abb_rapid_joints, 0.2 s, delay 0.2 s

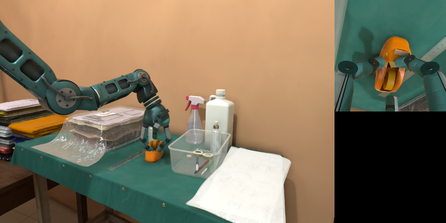R joints 12 36 67 -29 -85 -109, 597 -143 46, 12 13 -99, -14 98 11, 63, tips 0 -18 152, 16 9 153, -72 42 152. Torso joints 628. Camera -76 -643 351, 81 54 -21, 55 -83 0
MoveAbsJ [12.1,35.9,67.0,-29.2,-84.6,-109.1], vmax, fine, tool0;
g_MoveTo 63.0;
Set_thumb [0.0,-17.8,151.7];
Set_index [15.5,9.0,152.6];
Set_middle [-72.5,41.8,152.3];
Set_torso [627.8];

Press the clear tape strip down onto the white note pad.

MoveAbsJ [11.7,36.1,67.1,-29.6,-85.7,-110.0], vmax, fine, tool0;
g_MoveTo 63.9;
Set_thumb [0.0,-18.4,154.1];
Set_index [15.9,9.3,152.7];
Set_middle [-72.8,42.1,152.2];
